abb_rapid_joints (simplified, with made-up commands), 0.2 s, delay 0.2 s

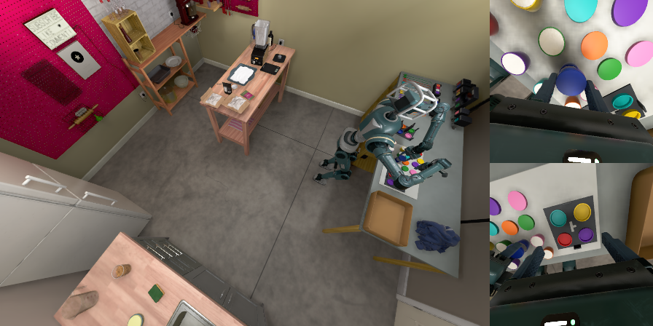R joints 99 56 -87 112 -82 98 -124, 418 -242 187, 0 0 -100, 0 -100 0, 110. L joints 111 5 -118 100 109 -62 126, 379 -32 82, -1 0 -100, 65 -76 0, 54. Torso joints 398. Base. Camera -513 -1286 1476, -23 35 -91, 87 48 -4
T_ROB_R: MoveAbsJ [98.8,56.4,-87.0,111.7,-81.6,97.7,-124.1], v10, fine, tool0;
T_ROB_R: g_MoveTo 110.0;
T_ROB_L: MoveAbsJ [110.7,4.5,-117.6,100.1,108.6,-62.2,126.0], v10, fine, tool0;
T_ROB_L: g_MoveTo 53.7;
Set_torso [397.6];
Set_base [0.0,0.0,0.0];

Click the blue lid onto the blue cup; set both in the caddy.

T_ROB_L: MoveAbsJ [109.8,4.4,-118.3,100.5,107.5,-61.3,126.6], v50, fine, tool0;
T_ROB_L: g_MoveTo 43.8;
Set_base [-0.1,-0.1,0.0];
